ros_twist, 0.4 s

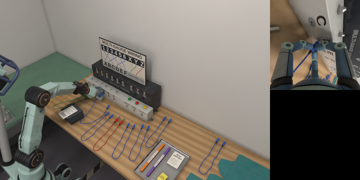R 644 70 46, 72 -16 -68, 33 -78 53, 9, tips 0 -14 132, 9 5 130, -12 6 132. Base. Camera -168 -976 1186, 58 50 -65, 64 -77 -3

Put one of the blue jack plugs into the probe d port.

twist: {linear: {x: 0.003, y: 0.001, z: 0.002}, angular: {x: 0.02, y: -0.29, z: 0.02}}
gripper: {position: 0.000}
thumb: {thumb_x: 0.000, thumb_y: 0.000, thumb_z: 0.000}
index: {index_x: 0.000, index_y: 0.000, index_z: 0.000}
middle: {middle_x: 0.000, middle_y: 0.000, middle_z: 0.000}
cmd_vel: {linear: {x: 0.000, y: 0.000}, angular: {z: 0.000}}
